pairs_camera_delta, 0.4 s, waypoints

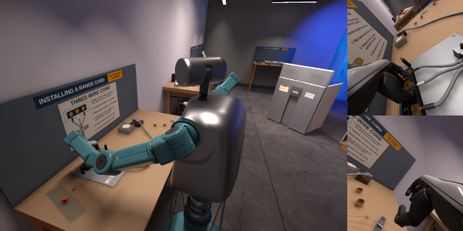R 57 -37 1406, -61 54 58, -58 -80 14, 18, tips 17 23 106, 17 70 108, 6 44 75. L -474 244 985, -3 89 45, -2 45 -89, 18, tips 18 -29 124, 26 -65 126, 4 -59 124. Base. Camera 723, 4 -89 -45

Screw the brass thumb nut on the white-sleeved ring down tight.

R: position x=+0 y=+0 z=-1 grip=+1 thumb thumb_x=+0 thumb_y=+0 thumb_z=+0 index index_x=-1 index_y=+1 index_z=+0 middle middle_x=+0 middle_y=+0 middle_z=+0 | L: position x=+1 y=+1 z=-1 rotation rx=+0.4 ry=-21.8 rz=-10.9 grip=+16 thumb thumb_x=-2 thumb_y=+7 thumb_z=+0 index index_x=-1 index_y=-6 index_z=+0 middle middle_x=+2 middle_y=-13 middle_z=+1 | base forward=+0 left=+0 turn_left=+0.0
